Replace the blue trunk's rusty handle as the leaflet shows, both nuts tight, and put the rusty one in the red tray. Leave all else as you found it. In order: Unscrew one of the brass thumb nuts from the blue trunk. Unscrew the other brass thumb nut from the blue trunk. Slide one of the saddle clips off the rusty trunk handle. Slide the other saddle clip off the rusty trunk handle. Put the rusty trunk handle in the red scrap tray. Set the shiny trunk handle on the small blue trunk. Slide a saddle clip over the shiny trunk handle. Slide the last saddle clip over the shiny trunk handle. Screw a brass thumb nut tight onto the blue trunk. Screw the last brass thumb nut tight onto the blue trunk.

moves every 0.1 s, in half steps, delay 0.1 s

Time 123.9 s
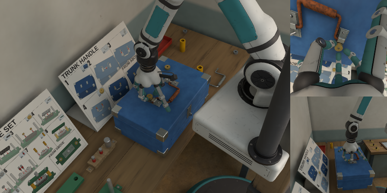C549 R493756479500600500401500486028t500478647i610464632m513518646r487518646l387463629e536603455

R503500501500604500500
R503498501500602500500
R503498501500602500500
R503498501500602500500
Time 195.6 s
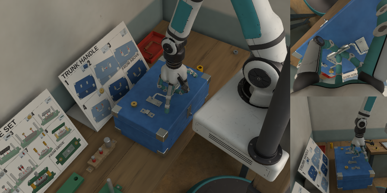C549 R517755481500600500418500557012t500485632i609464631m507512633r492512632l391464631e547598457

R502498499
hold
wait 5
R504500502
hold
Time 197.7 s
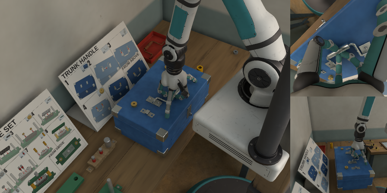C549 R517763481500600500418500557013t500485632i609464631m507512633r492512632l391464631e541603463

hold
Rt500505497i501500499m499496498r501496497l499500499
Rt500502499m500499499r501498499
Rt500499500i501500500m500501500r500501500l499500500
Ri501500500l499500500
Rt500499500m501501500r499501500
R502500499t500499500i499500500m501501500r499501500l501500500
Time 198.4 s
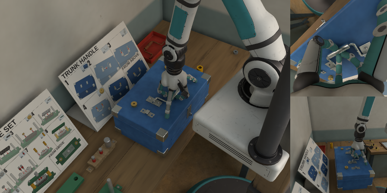C549 R517763481500600500418500557015t500483633i610464631m507513633r492513632l390464631e541603463

Rt500497500i499500500m503503500r498503500l501500500
Rt500494499i501499499m504505500r497504500l499500499
Rt500496499i503499499m504504500r497503500l499499500
Rt500498500m503502500r497502500l497499499
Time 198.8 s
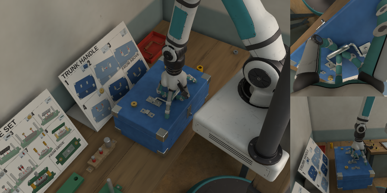C549 R517763481500600500418500557024t500479632i611464630m511517633r490516632l390464630e541603463

Ri502500499l498499499
hold
hold
R504486499t500499500m501501500r499501500l498499498
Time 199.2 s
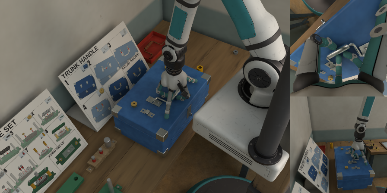C549 R517763481500600500418500557026t500479633i612464630m512517633r488517632l390464632e541603463

R504476499l497499498
R504470499l496499496
R505470504500494500500l499500499
R506470520500472500500
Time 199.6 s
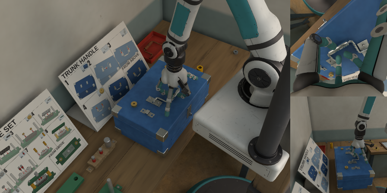C549 R517758481500600500417500556028t500478633i612464629m513518633r487518632l387463629e545600459

R513474537500448500500
R518482551500430500500
R520494557500420500500
R518498558500414500500
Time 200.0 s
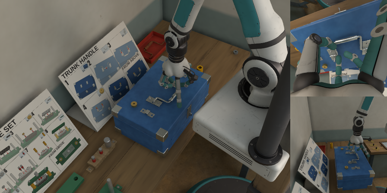C549 R520754491500600500401500510028t500478633i613464629m513518633r487518632l387463629e550599462

R519500555500412500500
R519498555502412499500
R520498557502412499500
R519498555502420499500
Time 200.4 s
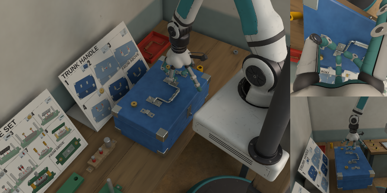C549 R524754504500600500415500447028t500478633i613464629m513518633r487518632l387463629e552601468

R516500552500432500500
R513502540500452500500
R511506526500472500500
R508504512503488501500
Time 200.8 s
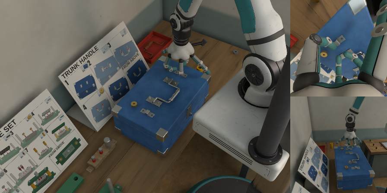C549 R526755513500600499441499419028t500478633i613464629m513518633r487518632l387463629e553603473

R504500502503496501500
hold
hold
hold
hold
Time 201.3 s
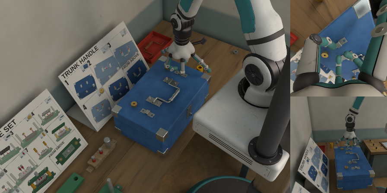C549 R526755513500600500443500418028t500478633i613464629m513518633r487518632l387463629e553603473

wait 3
R502512499
R502522499
R503526501
R503522501
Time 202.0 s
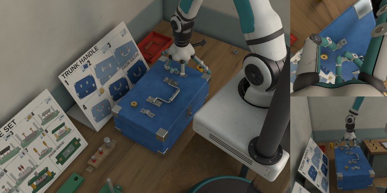C549 R526759513500600500443500418028t500478633i613464629m513518633r487518632l387463629e551605476

R503520498
R502516499500500500500
hold
hold
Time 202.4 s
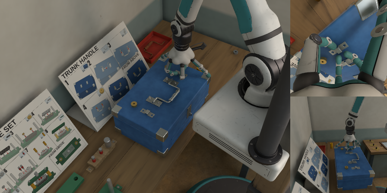C549 R526763513500600500443500418028t500478633i613464629m513518633r487518632l387463629e550608478

hold
hold
Rt500504500m498497500r502497500
Rt500505500m497496500r503496500
Rt500505500m497496500
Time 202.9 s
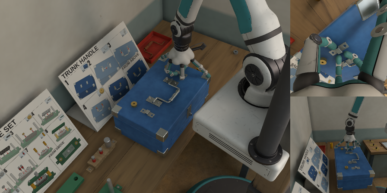C549 R526763513500600500443500418026t500479633i613464629m513517633r488517632l387463629e550608478

Rt500505500m497496500r503496500
Rt500505500m497496500r503496500
Rt500499500m500500499r501498500
Rt500501498i499500501m499498498r501499498l501500501
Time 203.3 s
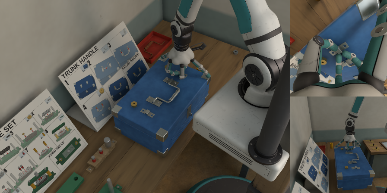C549 R526763513500600500443500418017t500484634i613464629m510514634r490514633l387463629e550607478

Rt500503497i495501504m498497497r502498497l505502504
Rt500504497i494502505l506502505
Ri494502505r501498499l506502505
Ri494502505l506502505
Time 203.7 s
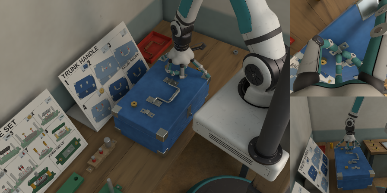C549 R526763513500600500443500418017t500484632i608465633m510514632r491513632l392465633e550607478

Ri494502505l506502505
Ri494502504l506502504
Ri501499499l499499499
Ri501499499l499499499
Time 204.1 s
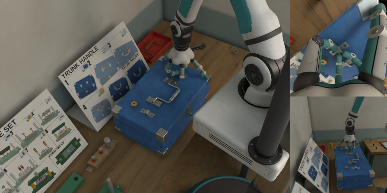C549 R526763513500600500443500418017t500484632i602467637m510514632r491513632l398467638e550607478

Rl499499499
Ri501500499l499500499
Ri502500499
hold
Ri501500499l499500499
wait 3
R503490498
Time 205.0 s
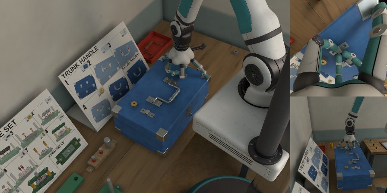C549 R526763513500600500443500418017t500484632i605466635m510514632r491513632l396466636e550607478

R503478498
R502468499
R497466495
R478470479
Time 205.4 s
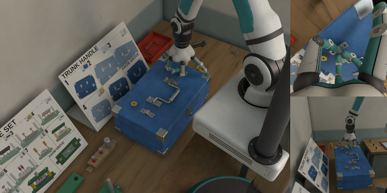C549 R526757513500600500443500418017t500484632i605466635m510514633r491513632l396466636e552604474

R463480460
R458490454
R462496459
R472504471
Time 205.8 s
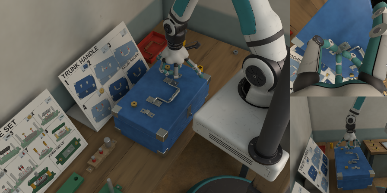C549 R517754504500600500443501418017t500484632i605466635m510514633r491513632l396466636e549602468

R486508483
R495504493
R501500497498500501500
hold
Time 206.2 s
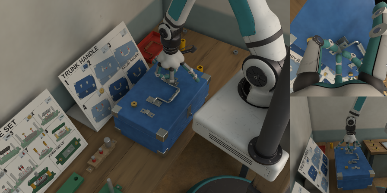C549 R515756502500600500443500418017t500484632i605466635m510514633r491513632l396466636e547602467

hold
hold
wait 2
R503498501500502500500
hold
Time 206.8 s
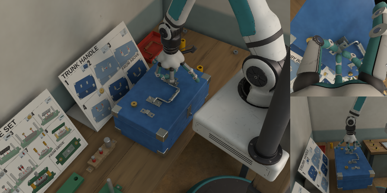C549 R515756502500600500442500418017t500484632i605466635m510514633r491513632l396466636e547603468

R501502502500502500500
R501506502
R502508499
R503508498
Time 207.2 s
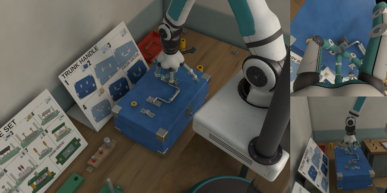C549 R515757502500600500442500419017t500484632i605466635m510514633r491513632l396466636e546603468

R503508498
R503508501
R503508501
R503508501
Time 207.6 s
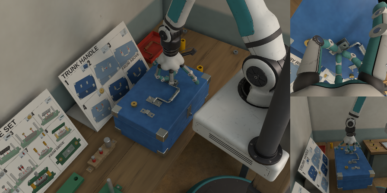C549 R515759502500600500442500419017t500484632i605466635m510514633r491513632l396466636e545605470

R502508499
R502510499
hold
R503502501
